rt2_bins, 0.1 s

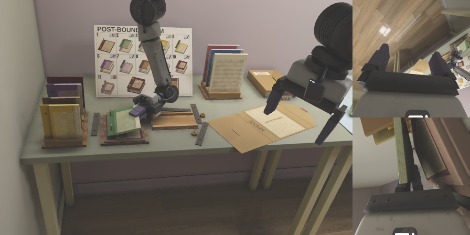R 196 -341 56, 96 -23 -18, -14 18 -97, 9. L 473 183 389, 9 -14 -99, -24 -96 12, 94. Base. Camera 1021 177 693, -77 -33 -54, -45 89 9

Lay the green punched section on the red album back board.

0 128 128 128 128 128 128 136 128 128 128 128 128 128 0 128 128 128
